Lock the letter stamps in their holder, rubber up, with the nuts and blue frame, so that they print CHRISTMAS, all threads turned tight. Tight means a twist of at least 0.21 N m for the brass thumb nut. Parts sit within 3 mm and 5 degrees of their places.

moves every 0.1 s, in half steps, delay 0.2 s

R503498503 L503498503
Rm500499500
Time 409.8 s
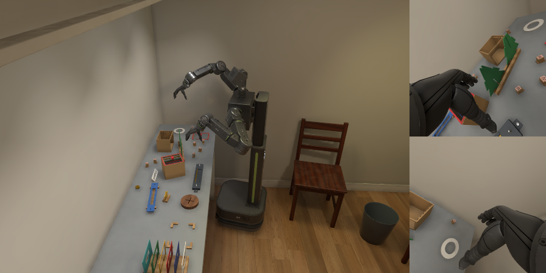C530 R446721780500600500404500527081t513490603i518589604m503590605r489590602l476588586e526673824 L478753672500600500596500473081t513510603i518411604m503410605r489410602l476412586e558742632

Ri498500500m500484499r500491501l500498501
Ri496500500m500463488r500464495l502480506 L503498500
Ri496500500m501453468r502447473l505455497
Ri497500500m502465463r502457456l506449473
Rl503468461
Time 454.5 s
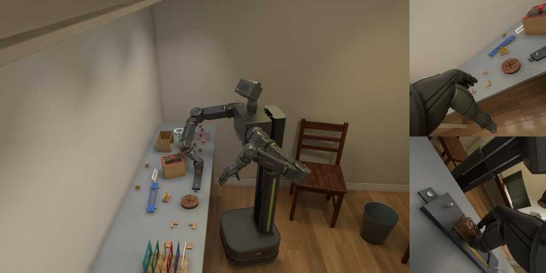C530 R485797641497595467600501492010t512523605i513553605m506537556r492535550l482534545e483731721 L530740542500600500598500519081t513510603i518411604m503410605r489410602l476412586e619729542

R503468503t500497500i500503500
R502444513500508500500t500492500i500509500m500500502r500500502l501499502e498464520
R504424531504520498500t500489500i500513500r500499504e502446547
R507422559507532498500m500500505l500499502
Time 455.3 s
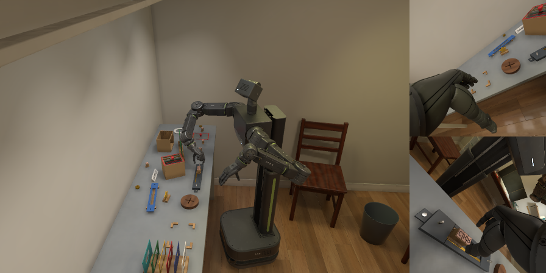C530 R485784649492596471597501477029t512511605i513568605m506537560r492534553l482534546e484721732 L530740542500600500598500519081t513510603i518411604m503410605r489410602l476412586e619729542

R513496631510548493500l500500501e582484620
R513498631510548493500l500500501e592490613
R513500631511546491500l500500501e600492607
R514500633511546491500l501499502e608494598
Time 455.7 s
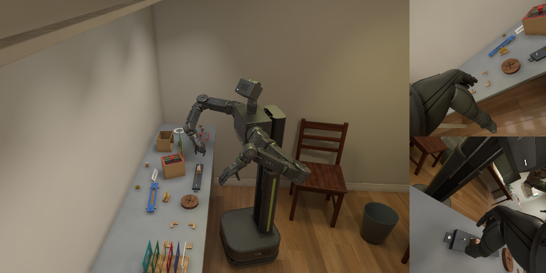C530 R487781670488597480587501451030t512510605i513568605m506537562r492534555l482534548e495717753 L530740542500600500598500519081t513510603i518411604m503410605r489410602l476412586e619729542

R514500633510548490500
R511500633510548490500
R511500633508548491500
R511502633507548490500
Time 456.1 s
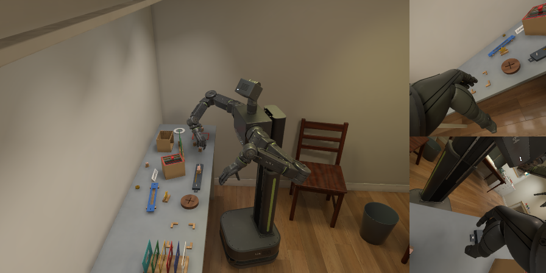C530 R488781692488599488571500430030t512510605i513568605m506537562r492534555l482533550e513716771 L530739542500600500598500519081t513510603i518411604m503410605r489410602l476412586e619729542

R511502633507548490500
R513504634507548487500
R510506634507548487500
R510516629505546489500
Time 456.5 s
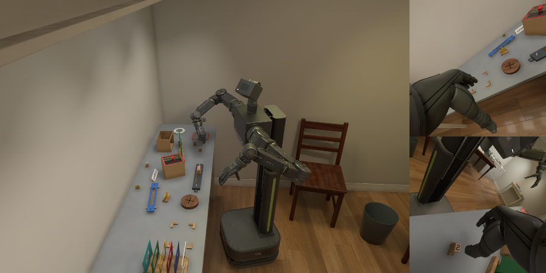C530 R490781713491599495549500413030t512510605i513568605m506537562r492534555l482533550e533717781 L530739542500600500598500519081t513510603i518411604m503410605r489410602l476412586e619729542

R510530617505542489500e571510507
R508542590504534490500e545508505
R505550555503524494500
R502544527
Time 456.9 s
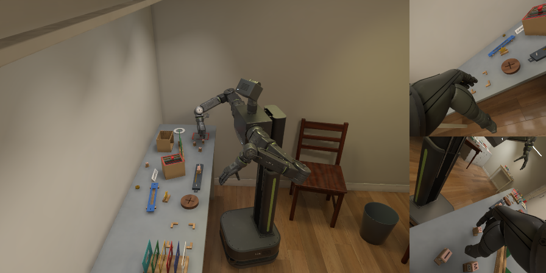C530 R491783734497600499524499403030t512510605i513568605m506537562r492534555l482533550e549718784 L530739542500600500598500519081t513510603i518411604m503410605r489410602l476412586e619729542

hold
hold
hold
hold
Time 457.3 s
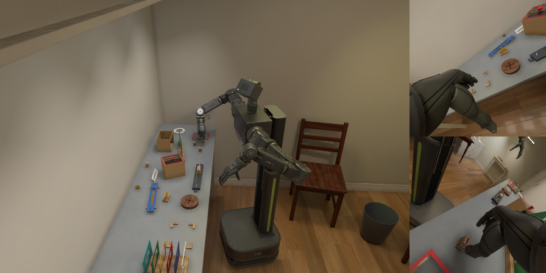C530 R492790742500600500514500401030t512510605i513568605m506537562r492534555l482533550e551719784 L530739542500600500598500519081t513510603i518411604m503410605r489410602l476412586e619729542

R500518503501500499500t501503500i500497500
R499534504t501508500i500492500
R499546504t500512500i500488500
R499546504t500511500i500488500
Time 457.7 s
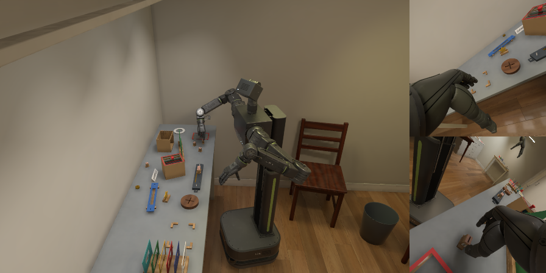C530 R492791742500600500514500401030t512510605i513568605m506537562r492534555l482533550e550719784 L530739542500600500598500519081t513510603i518411604m503410605r489410602l476412586e619729542

R500534503t500503499i500496499
R501520501t501509498i501491498m500499499r500500499l500501499
Rt500503500i500498500m499499501r500500501l500500501
Rt500505499i500495499m499500500r500500499l500501500
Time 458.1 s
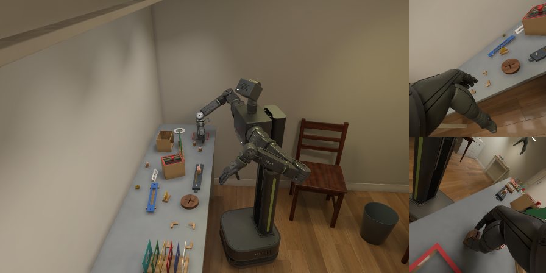C530 R491799742501600500514500401012t513522605i513555605m506537562r492534555l482533550e546719784 L530739542500600500598500519081t513510603i518411604m503410605r489410602l476412586e619729542

Rt501510497i502489497m500500498r500500498l500500498
Rt501515495i502485494
Rt501513496i502486495m500500497r500500497
Rt501514496i502486495m500500497l501500498
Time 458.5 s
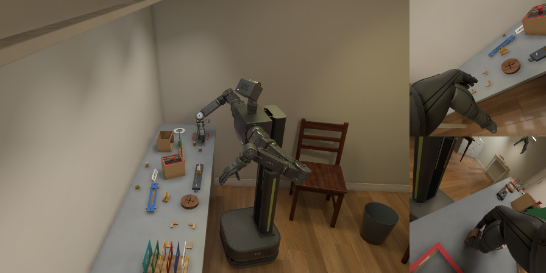C530 R491800742500600500514500401007t513525604i513553605m505537561r492534554l482533549e546719784 L530739542500600500598500519081t513510603i518411604m503410605r489410602l476412586e619729542

R500490500r500500498
R500472500500502500500t501513496i502487496m500500497r500500498l501501498
R501442496500508500500r500500498l500500498
R500412489500520500500t501512496i502488496m500500497r500500498l500500498
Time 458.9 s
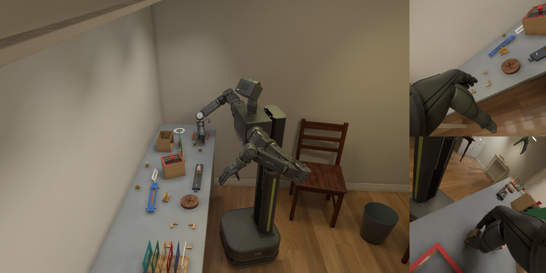C530 R491799742500600500514500401007t513525604i513552604m505537558r492534552l483533546e546719784 L530739542500600500598500519081t513510603i518411604m503410605r489410602l476412586e619729542

R496394469500532500500t501511497i502489496r500500498l500500498
R492390445500540500500t501510498i502490497m500500498r500501498
R485400420500546500500t501509498m500501498l500501499
R481414399497548500500i501491497
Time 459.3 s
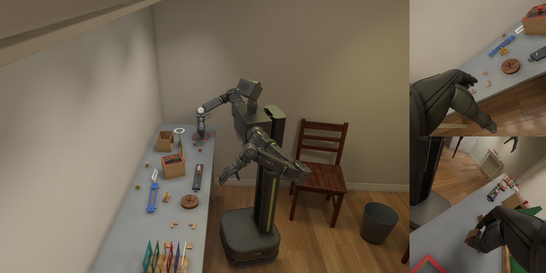C530 R491785740500600501502501400007t513524604i513552605m505537554r492534549l482534544e552718785 L530739542500600500598500519081t513510603i518411604m503410605r489410602l476412586e619729542

R478430385497550500500t501508498i501492498r499501499e474500498
R476442375497550500500i501493498l500501499
R474456370497550500500t501507498r500501499
R474466365496548502500t500506498i500494498m500500501r500501500
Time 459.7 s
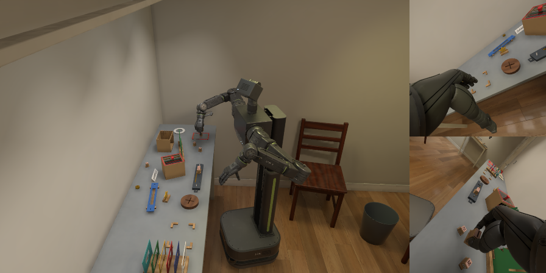C530 R488772726501600501478501402008t513524604i513552605m505538552r492535548l482534543e553717785 L530739542500600500598500519081t513510603i518411604m503410605r489410602l476412586e619729542

R474482362497548503500t500505499l500500501
R476494360497548503500t500506499
R476506360497550503500t501508498i501492498e345492443
R474518362496550502500t501509498e337494422
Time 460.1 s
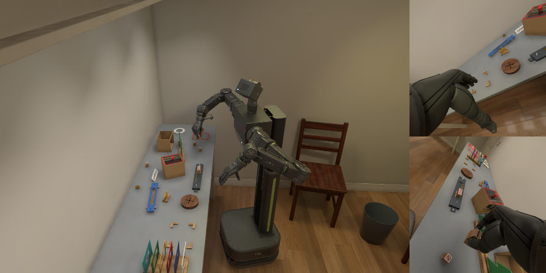C530 R483766701501600502449502414009t513524604i513552605m505538553r492536547l482535543e539716783 L530739542500600500598500519081t513510603i518411604m503410605r489410602l476412586e619729542

R474530365497550503500
R476540366497550503500l500500499
R477544370497548503500t500507498i501493498
R479546380497546503500t500505499l501500500
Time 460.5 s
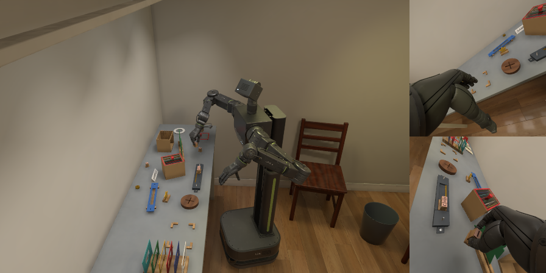C530 R479770679501600501427502432008t513524604i513553605m505538553r491536548l482535543e513716771 L530739542500600500598500519081t513510603i518411604m503410605r489410602l476412586e619729542

R485544400497538503500i501494499m500500501r500500501l501499501e411532376
R490540424497528503500t501504499i501495499m500500502l501499502e437514398
R495530453499518501500r500499502e462504430
R498518476t500503499i500496499m500499502l500500502e479498461
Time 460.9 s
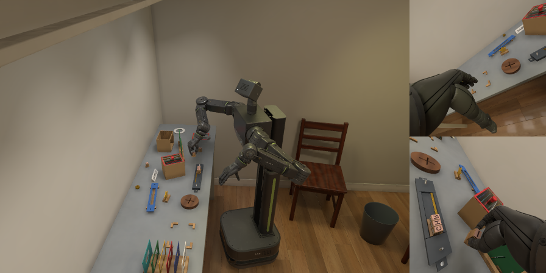C530 R475777660501600500412501452009t513524604i513553605m505538554r492536548l482535543e492721749 L530740542500600500598500519081t513510603i518411604m503410605r489410602l476412586e619729542

Rt500502499i500497499m500499502r500499502
Rt500502500i500498499m500500503l500499502
Rr500500502
Rt500506499i501495499
